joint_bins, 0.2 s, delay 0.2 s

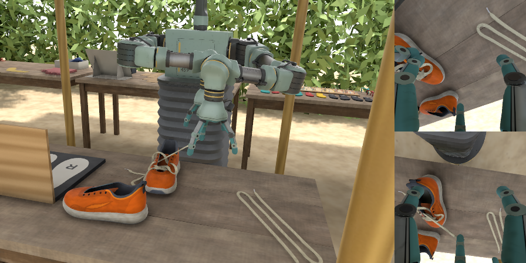R joints 90 -4 -94 100 123 -107 71, 375 108 170, 1 -4 -100, 38 92 -3, 142, tips 0 -82 146, 71 41 146, -70 41 147. L joints 80 32 -77 91 121 -118 6, 542 158 171, 1 -3 -100, 3 100 -3, 142, tips 0 82 147, 70 -40 146, -71 -41 147. Torso joints 392. Base. Camera 1478 314 535, -93 -19 -32, -22 97 5

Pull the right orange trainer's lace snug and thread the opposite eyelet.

118 123 125 121 116 131 126 255 128 128 128 128 128 128 127 129 127 117 133 130 129 117 133 122 255 128 128 128 129 128 128 128 128 128 128 128 128 128
